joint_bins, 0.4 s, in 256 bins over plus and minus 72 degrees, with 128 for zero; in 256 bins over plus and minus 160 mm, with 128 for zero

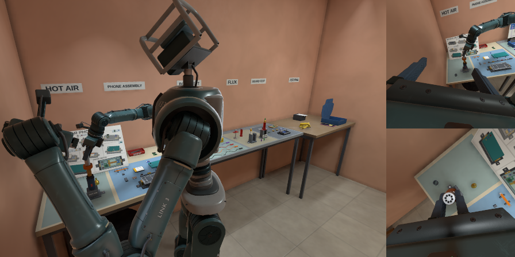R joints 64 51 -70 110 53 -80 -124, 520 -224 230, 44 0 -90, 1 -100 1, 22. L joints 28 35 11 127 -87 81 -43, 422 175 474, 44 -86 -25, -85 -31 -43, 110. Torso joints 509. Base. Camera 92 691 637, -11 -95 -29, -99 12 0

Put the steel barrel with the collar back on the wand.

126 128 127 127 126 130 128 29 128 128 128 128 128 128 128 255 128 128 128 128
